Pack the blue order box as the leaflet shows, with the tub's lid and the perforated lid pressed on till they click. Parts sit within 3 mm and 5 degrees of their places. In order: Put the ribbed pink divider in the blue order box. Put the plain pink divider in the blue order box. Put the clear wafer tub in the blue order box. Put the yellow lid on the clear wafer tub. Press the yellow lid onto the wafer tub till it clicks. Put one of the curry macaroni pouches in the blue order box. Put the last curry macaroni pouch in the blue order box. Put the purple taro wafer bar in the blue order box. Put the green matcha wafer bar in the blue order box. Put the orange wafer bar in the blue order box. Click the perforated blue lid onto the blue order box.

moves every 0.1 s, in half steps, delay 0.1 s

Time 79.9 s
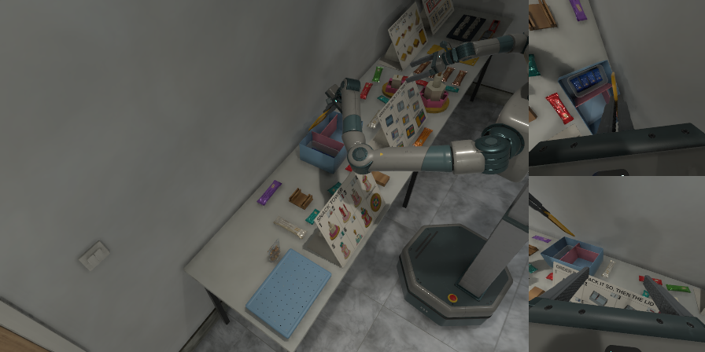C550 R651798653424557531538500592128e786766646 L539809599466585541441447561006e564774489

L482566495502468511500
hold
hold
hold
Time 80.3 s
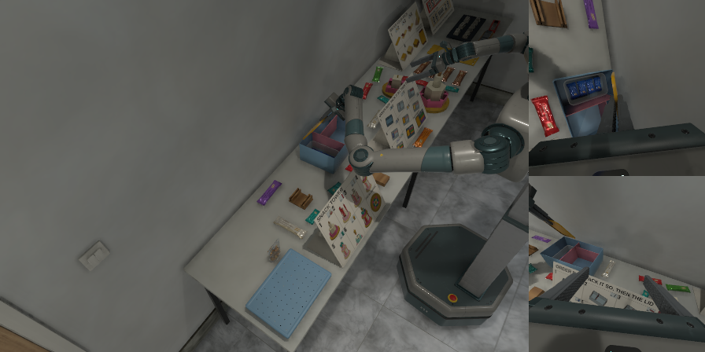C550 R651798653424557531538500592128e786765646 L536819599454582534434443549006e566781492

hold
hold
L502502499
L502522499502498499500
L502544499
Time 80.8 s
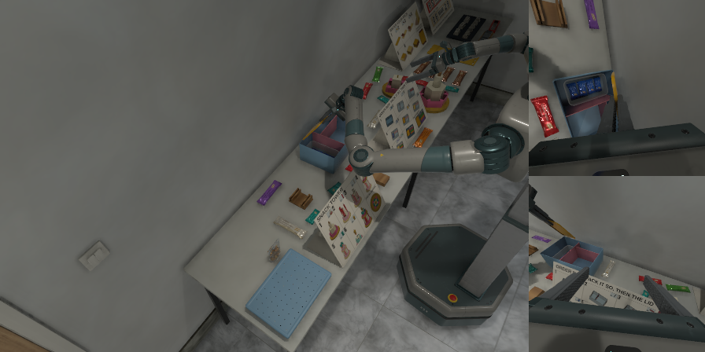C550 R651798653424557531538500592128e786765646 L536820599454582534434443549006e567781492

L501568497
L497582499501500502500
L496582500501500502500
L497576502
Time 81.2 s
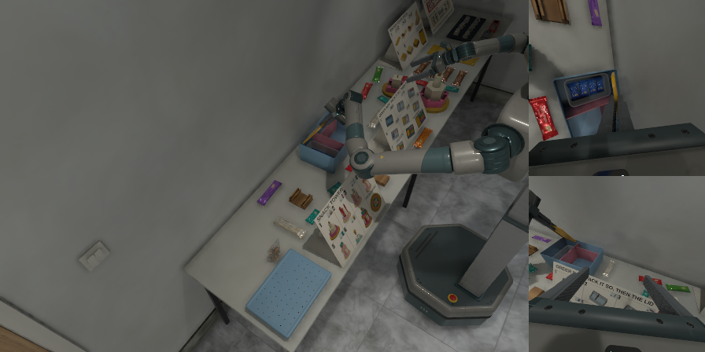C550 R651798653424557531538500592128e786765646 L536828599454582534433443548006e568786492

L497562502e511524502
L496548500
hold
L499514498
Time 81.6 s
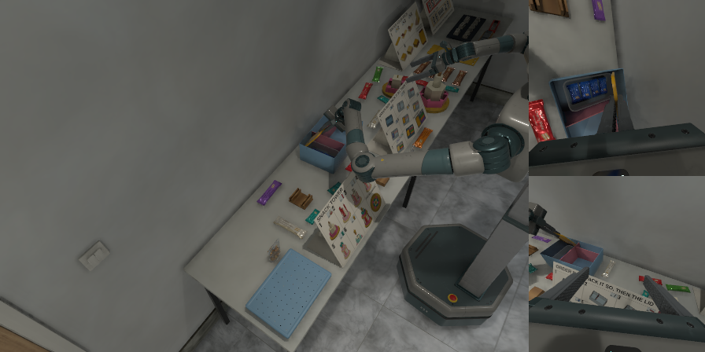C550 R651798653424557531538500592128e786765646 L535839600453582534434443548006e570790492

hold
L501500497
hold
hold
hold
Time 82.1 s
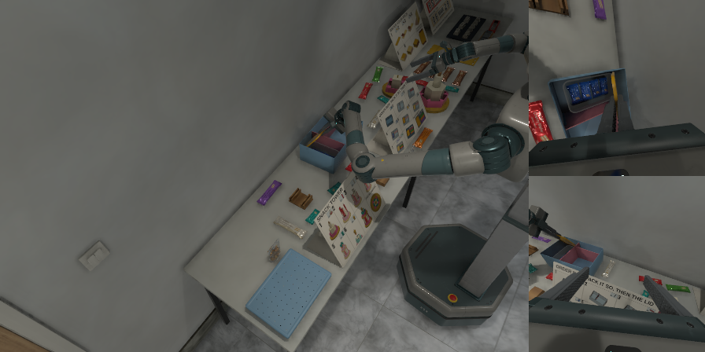C550 R651798653424557531538500592128e786765646 L535841600454582534434443548006e570791492

hold
hold
L500496496
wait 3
L499498498500500500540
L499498498500500500540
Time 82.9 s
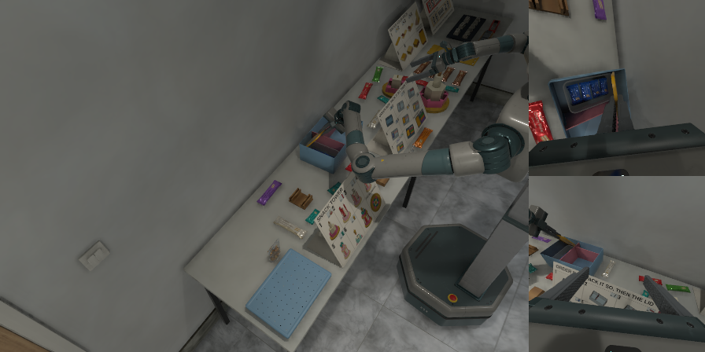C550 R651798653424557531538500592128e786765646 L535841600454582534434443548006e570791491

L501498497500500500540
L502498499500500500540
L501498497500500500540
L501498497500500500540
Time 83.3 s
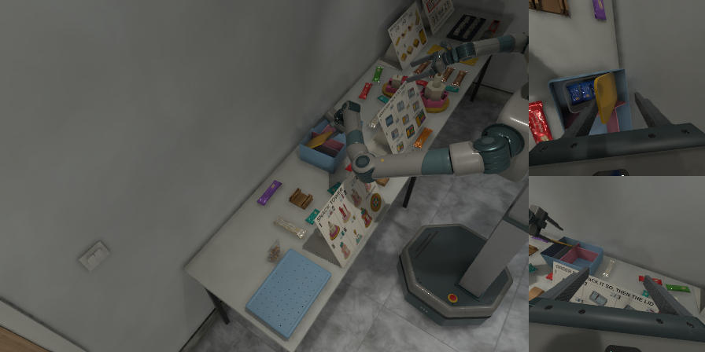C550 R651798653424557531538500592128e786765646 L535841600454582534434443548093e570791492

L501498497500500500535
hold
L501500497
L501508497
L501516497499500498500
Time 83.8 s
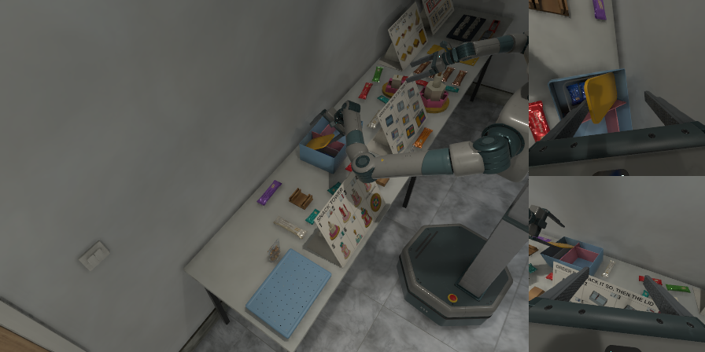C550 R651798653424557531538500592128e786765646 L535841600454582534433443548128e570791492

L502526496498500497500
L504532495495500492500
L509544492487500484500
L512554490481500474500
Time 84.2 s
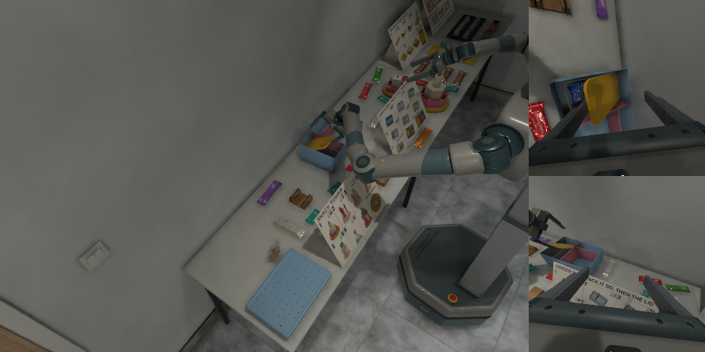C550 R651798653424557531538500592128e786765646 L535845599455583533433444549128e571792492

L517562486477500467500
L519568485473500462500
L521572484473500462500
L521574484473500462500
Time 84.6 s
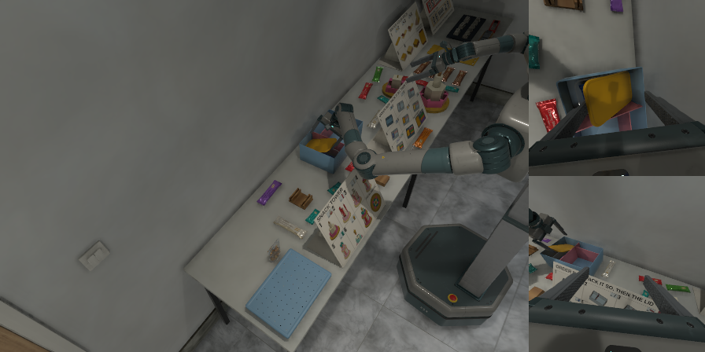C550 R651798653424557531538500592128e786765646 L537854598468592523425461554128e573792498

L521572484477500467500
L517568486479500471500
L514558489484500479500
L509546492489500483500
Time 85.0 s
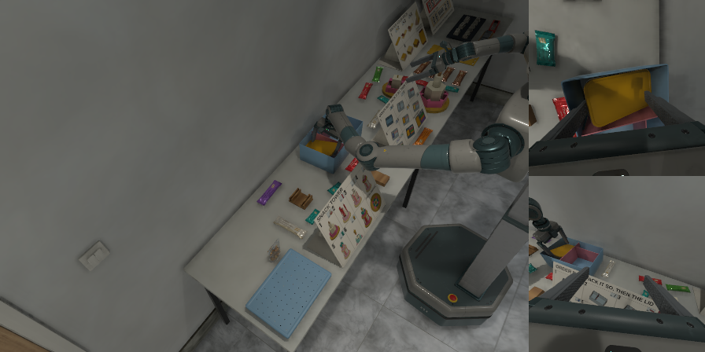C550 R651798653424557531538500592128e786765646 L540866596487599510420484558128e578792509

L507538493492500488500
L505532492495500492500
L504524495
hold
